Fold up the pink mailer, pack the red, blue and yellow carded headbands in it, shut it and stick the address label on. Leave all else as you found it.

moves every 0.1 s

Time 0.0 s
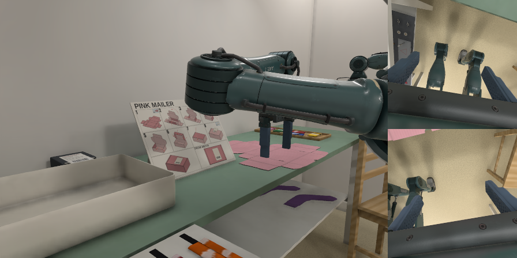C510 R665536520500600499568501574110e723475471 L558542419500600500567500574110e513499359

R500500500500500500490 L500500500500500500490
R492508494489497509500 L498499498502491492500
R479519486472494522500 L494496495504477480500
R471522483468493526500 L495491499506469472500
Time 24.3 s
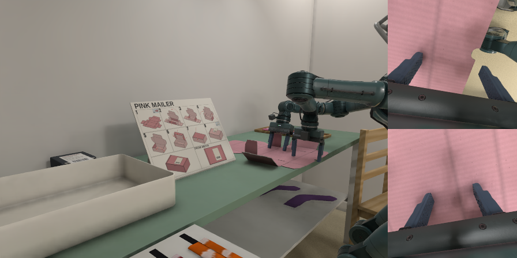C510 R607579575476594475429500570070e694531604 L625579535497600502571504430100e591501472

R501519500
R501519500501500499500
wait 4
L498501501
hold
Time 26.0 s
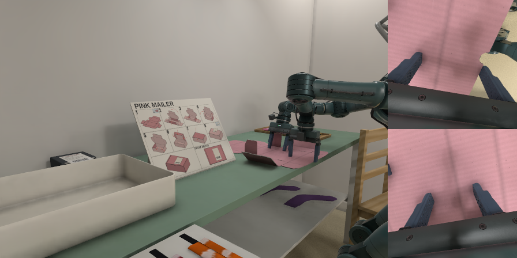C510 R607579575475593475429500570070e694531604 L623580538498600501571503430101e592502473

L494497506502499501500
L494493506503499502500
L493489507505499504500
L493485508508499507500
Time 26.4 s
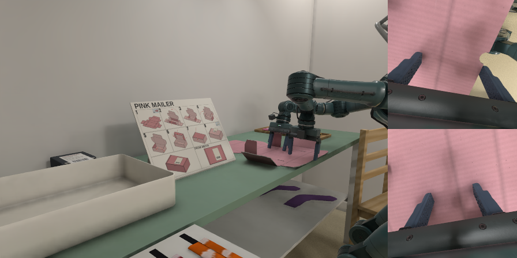C510 R607579575475593475429500570069e694531604 L622577538495600504571507430102e592501473

L492483509510499509500
L491481510512499511500e501484493
L491480510512499511500
R499502500500500500500 L501508500496500496500e499507502
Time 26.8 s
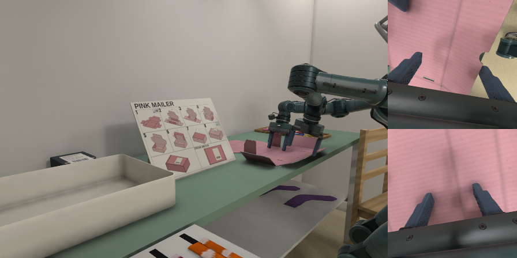C510 R606579576475593475429500570069e694531604 L621570539483597515569523432101e592496470

hold
hold
hold
hold
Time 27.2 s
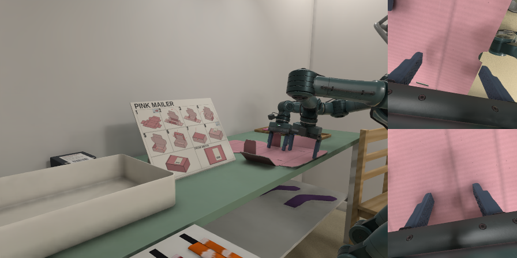C510 R606579576475593475429500571069e694531604 L622575539490599509571513431100e592499471

hold
R501505500 L503499494504501502500
R501509500 L505498489507501505500
R501512500 L504502491508501506500
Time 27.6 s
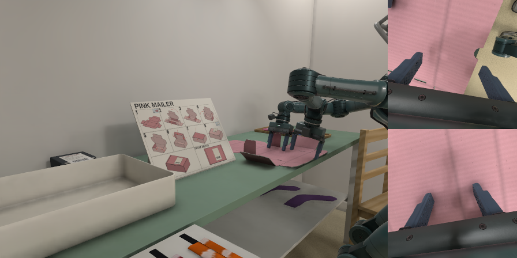C510 R606579576475593474429500570069e694531604 L623574536485598515569522431100e591499468

R501514500 L501508498506500506500
R501515500 L497508503503500503500
L494504506501500501500
L493501507
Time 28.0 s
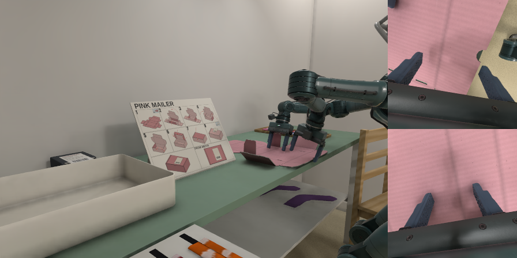C510 R606579576474593474429500570069e694531604 L622576537481596520568528432100e591500468

L494501507
hold
hold
hold
L497499503501500501500
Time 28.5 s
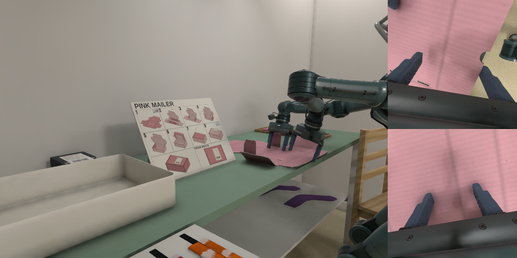C510 R606579576474593474429500570069e694531604 L621576538481596519568527432100e591500468

L496496503502500502500
L496492504503500503500
L495490504504500504500
L494487505505500504500
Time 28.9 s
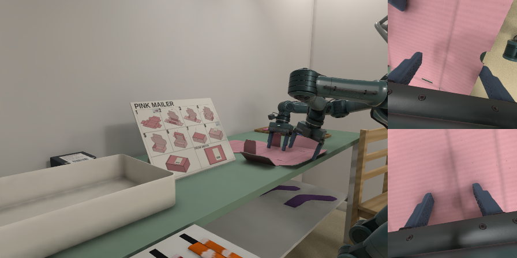C510 R606579576474593474429500570069e694531604 L621573538478595523567532433101e591499468

L492484507505500504500e502489497
L490482509
L489482511503500503500
L487484513503499503500
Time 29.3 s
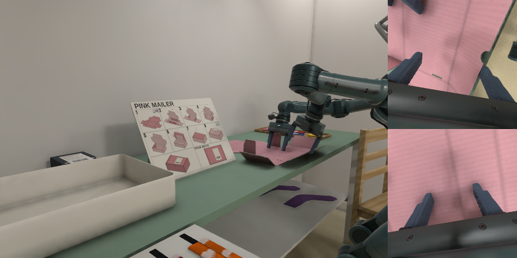C510 R606579576474593474429500571069e694531604 L619566540475593526565536434101e592495466

L486487515503499503485
L486491515503500503500
L487495513504500503471
L487498512
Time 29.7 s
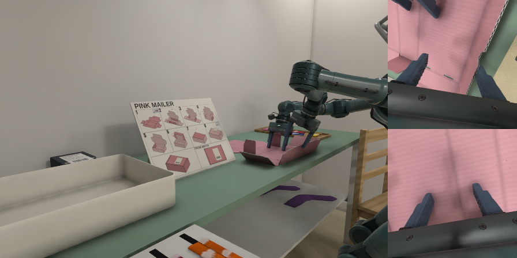C510 R606579576474593474429500571069e694531604 L614562545472592529565540435077e592493467

L486502513503500502474
L485507514
L486511514501499501477
L488516512499499500500
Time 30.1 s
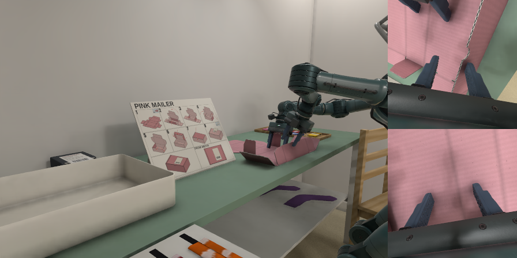C510 R606579576474593474429500571069e694531604 L609565550471591530565542436043e592495468

L490519510499500499479
L493522507497500497500
R501513499 L495523504494500495482
R501503499 L498524501493500493500e501507510
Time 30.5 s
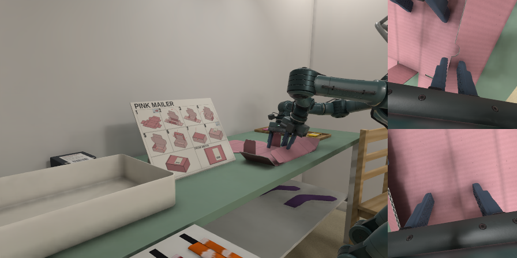C510 R606579576474593474429500571069e694531604 L608570551475593526566536434018e592499472

R501492499500499499465 L498527501493500493500
R501481502 L499527500494500494500
R501474506500502500500 L499527499495500495500
R502475507500514496500
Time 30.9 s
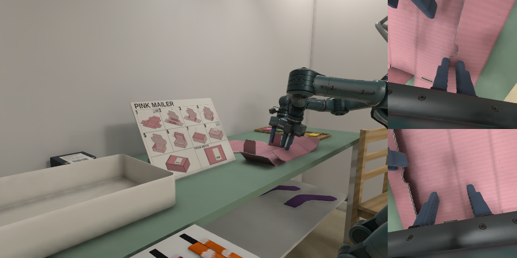C510 R607570576475594475431501573045e694528605 L607572552482596519568526432014e592499474

R502477508500527493500 L500524499
R501477511500533492500 L501512498500500500500
R500480515499535492500e495481501 L503498496
R500484519499535492500 L507484491497500497500
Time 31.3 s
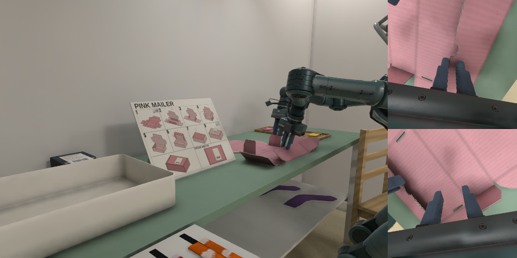C510 R608561582477596487474507596034e694522607 L608570551482597519568526432014e592498473

R500488522500535491500 L511472487493500494500
R500495524500535491500 L511470488491500492500
R499499526500535492500 L508475493490500489500
R498502527500535492500 L497489513498501485500
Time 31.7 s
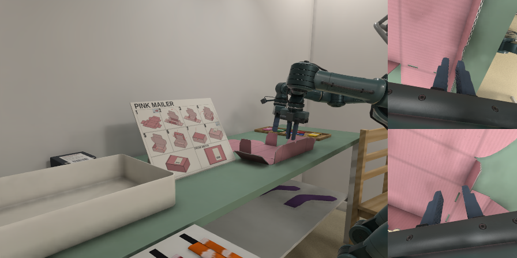C510 R608559592485599498527506596034e690517605 L612559548496600508570508429014e593493472

R498502527500535492500 L488505532507501481500
R498503526500535492500 L491522537512501479500e497529506
R498502524500532492500 L500530533513501481500
R499501515500520495500 L503522519508500489500
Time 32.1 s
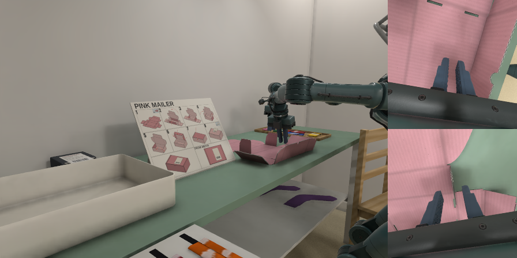C510 R607560603497600501569501573034e684514598 L609568562523595523571500429014e592504475

hold
hold
L501500500501500500500
R500501500500500500500
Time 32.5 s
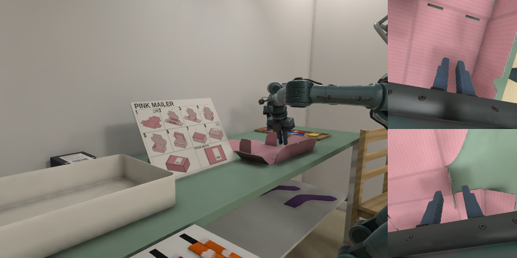C510 R607559603498600502571500571034e683514597 L609568562524594524571500429014e592507475

R500501501 L499503501500500500540
R499502503500502500500 L497517502500502500540
R498505504500503500497 L495532503500503500540
R498514502 L496537502500502500540
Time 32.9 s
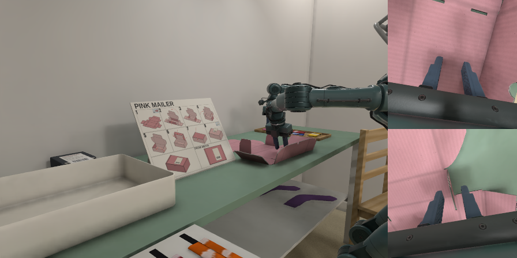C510 R606561604498600502573500569031e682514597 L608577563525594523569500427039e592511476

R499522500 L499531501500500500538
R500526499e501510500 L500518500500500500500
R498526500 L501519498
R499517501
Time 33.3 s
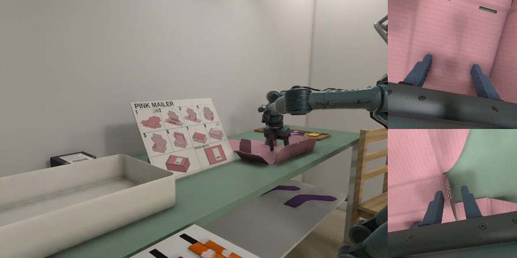C510 R606571604498600502573500569031e682518596 L606579565525593525569501428071e592513477

R499505500
hold
R499500501500500500497
R499500500
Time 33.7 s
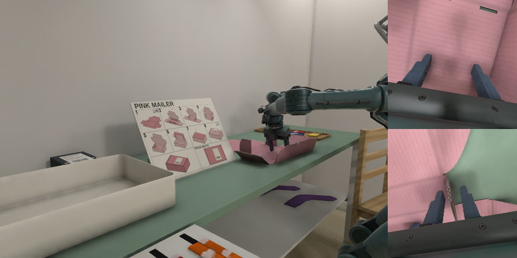C510 R606571604498600502573500569028e682519596 L606579565525593525569501428071e592513477

R499500500500500500497
hold
R499501500500500500497
hold
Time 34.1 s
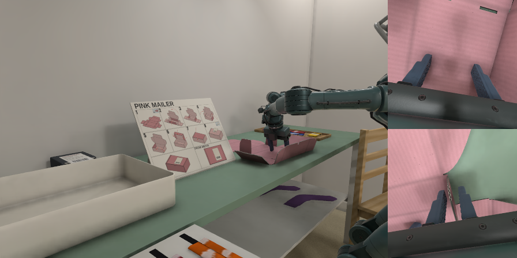C510 R606571604497600502573501569022e682519596 L606579565525593525569501428071e592514477

R499501500500500500497
hold
R499500501500500500497
hold
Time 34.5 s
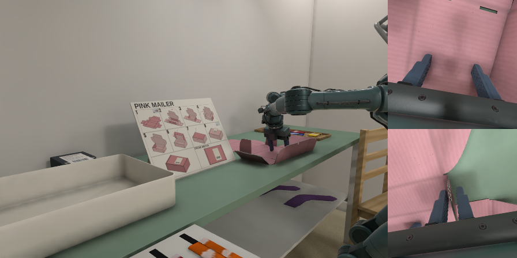C510 R606571604497600502573501569016e682519596 L606579565525593525569501428071e592514477

R499500500500500500497
hold
R500501500500500500497
hold
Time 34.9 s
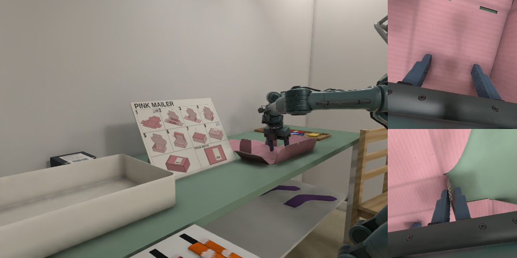C510 R606571604497600502573501569010e682519596 L606579565525593525569501428071e592514477

R499501501500500499497
hold
R500501501500500500497
hold
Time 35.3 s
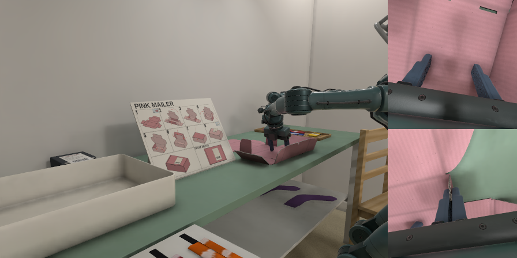C510 R605571603497600501572501569003e682519596 L606579565525593525569501428071e592514477

L505519494
hold
hold
R503498500501500499507
R505495496
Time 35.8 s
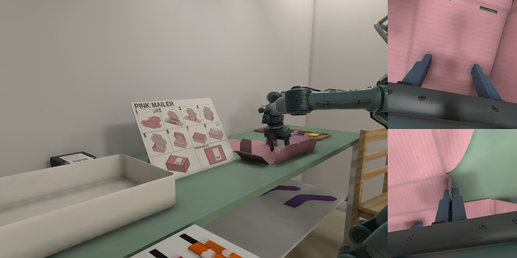C510 R606571603496600502573501569003e683519596 L607579565526593525568501427071e592514477

R508492491
R511490486
R514492483
R516494480
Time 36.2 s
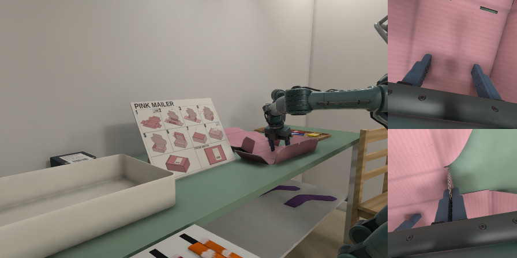C510 R611568599496600504573500568003e687519601 L607579564526593524568501426071e592513477

R517499477
R517504477
R517509476498498498500e512507508
R516515478500498500500e512508508
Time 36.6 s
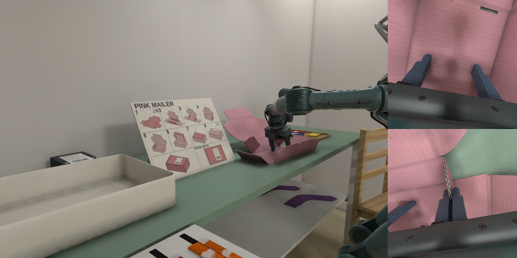C510 R618567591494600506573500568003e693521606 L607579564526593524567501426071e592514477

R515519480501499502500
R512522483503499503500
R508523488505498504500
R504524492506499505500
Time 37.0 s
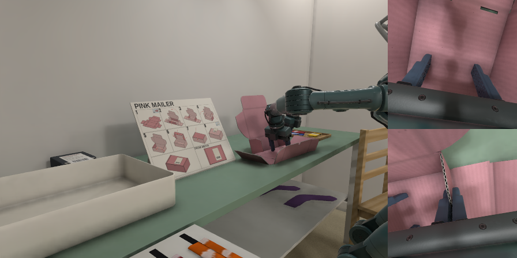C510 R622572586486598515573500568003e698524609 L607579564526593525568501426071e592514477

R501525496506499506500
R498525500506499506500
R496526503506498506500
R495526504505498506500
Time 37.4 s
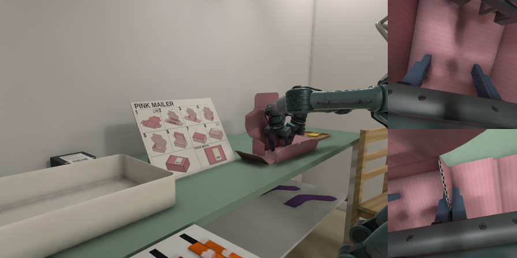C510 R623578585476594526573499568003e700528610 L607579564526593525568501427072e592514477

R495520503503499504500
R495515503
hold
hold
R495515503499499500490 L498504491498499500460
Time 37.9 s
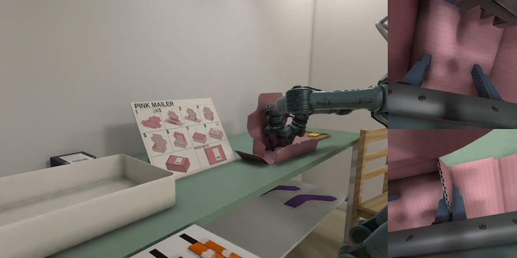C510 R623579585474592528573500568003e701529610 L607579564526594525568501427071e592514477

Re501506499 L494488486498499500460e496488485
R497515503 L490473484499499500460e495483482
L491463488500498500460e497481482
L491465488499489497460e498481481
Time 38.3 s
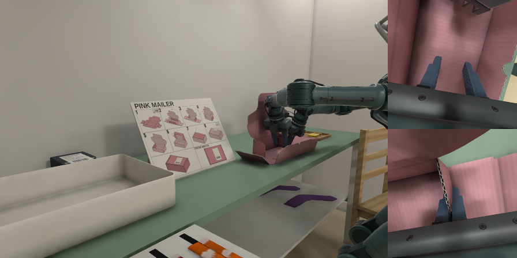C510 R622579586473592527572501569002e701529610 L605569558525594524569500428038e591508471

Re500503499 L491467485498479493462
L491472478497473491500
L492479472497470490500
L494491466497468490500
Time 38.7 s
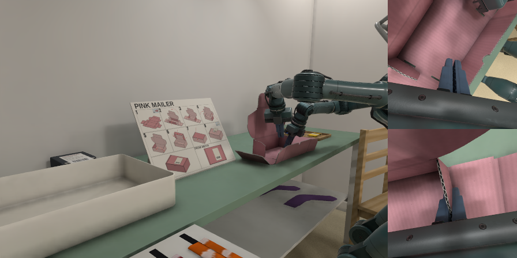C510 R622579586473592527572501569002e701528610 L602556547525591532592487464000e591502457

L496497463497468490500
L497501462497468489500
L497502462497469489500
L496502462497469489500
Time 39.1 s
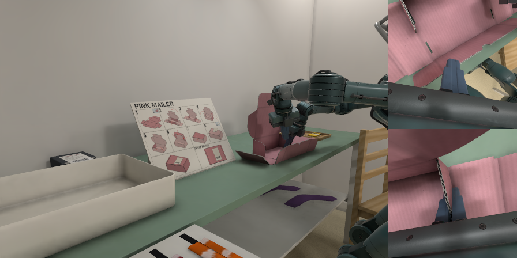C510 R622579586473592527572501569002e701528610 L601555530522589540596472510000e594503436

L496503462496468489500
L496508464496468489500
L497515469497470490500
L498526484498476492500
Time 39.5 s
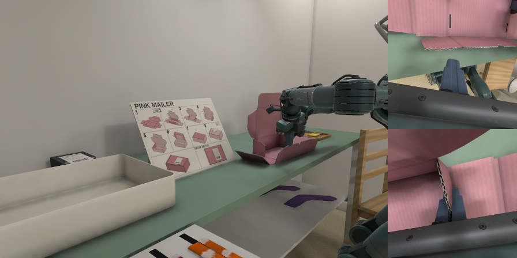C510 R622579586473592527572501569002e701528610 L600560515515588546576460551000e603506417

L499535499498482494500
L500540507498490496500
L498538508e491504512
L486526507e492502512
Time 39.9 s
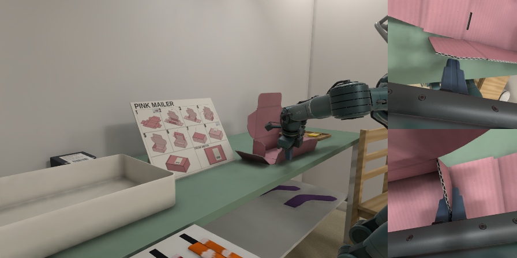C510 R622579586473592527572501569002e701528610 L599575517514588546567458561000e602509419

L474512507e494501511
L471504511e492500514
L474501516e491499518
L479501521e489499522
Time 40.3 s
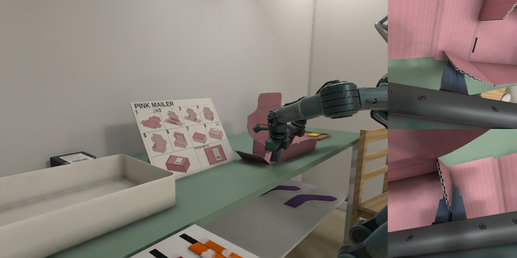C510 R622579586473592527573501569002e701528610 L588576522514588546567458561000e598509425

L484501524499500500500e489499526
L491500527495502500500e488496532
L498498529491503500500e487494541
L505498528489503499500e489492544
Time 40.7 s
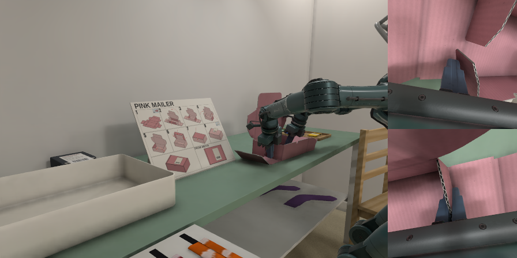C510 R622579586473592527573501568002e701528610 L585576531515591539569462562000e593508439

L511498525489503499500
L514499520488503501500
L515500516487502503500
L517502512487502505500
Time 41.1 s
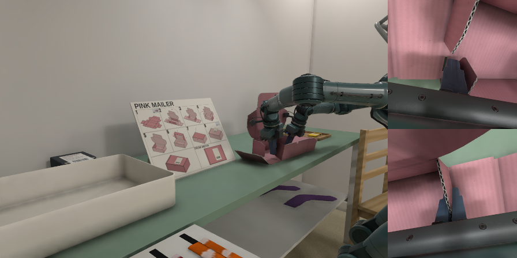C510 R622579586473592527573501569002e701528610 L592575541515597520572476565000e590504456

L518502508489501505500
L517502504492501504500
L515502500
L512502499498500501500
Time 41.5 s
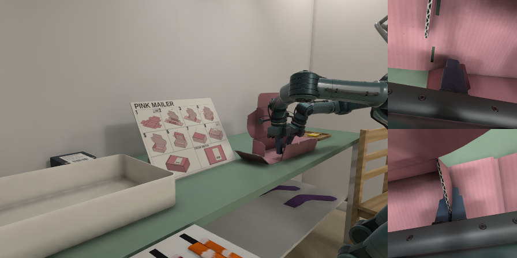C510 R622579586473592527573501569002e701528610 L600575542510599510574486566000e591501464

L509501499
L505501500
L501501500500500499500
hold
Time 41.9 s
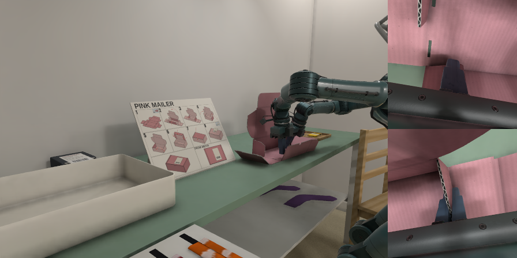C510 R622579586473592527573501569002e701528610 L602575541510599509574487566000e591501464

L499502501
hold
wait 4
L500502501
hold
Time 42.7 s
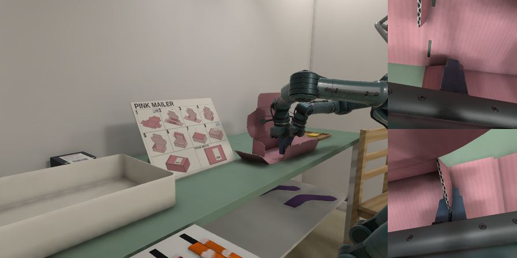C510 R622579586473592527573501569002e701528610 L602575541510599509574486566000e591501464

hold
L499502502
hold
L493492501
L482475501e501488494
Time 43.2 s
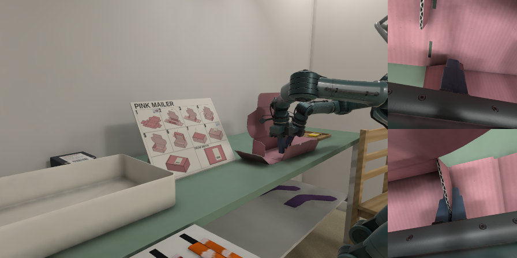C510 R622579586473592527573501569002e701528610 L600572542510599509574486566000e591501464

L473463499501500499500e502483490
L470462494503499498500
L466472487505499497532
L460486481508498496500
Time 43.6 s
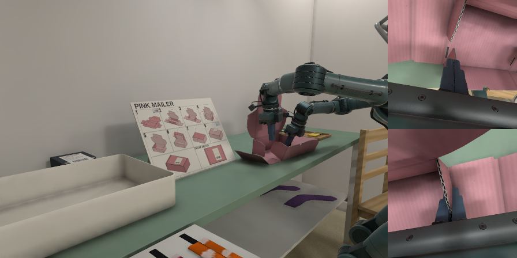C510 R622579586473592527573501569002e701528610 L587558537513598516573480566004e591496457

L456498477509498496500
L455502476509498495500
L455503477509498495500e503510476
L455504476509498495500e503509481
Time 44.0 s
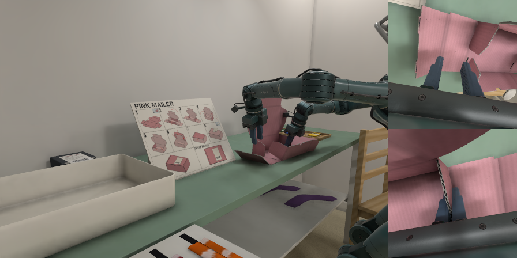C510 R622579586473592527573501569002e701528610 L568558526519593530569466564032e592501445

L460512479509498496500e502513486
L471527486508498496500e500517494
L487532497505498497500e499514500
L504526509502499499500
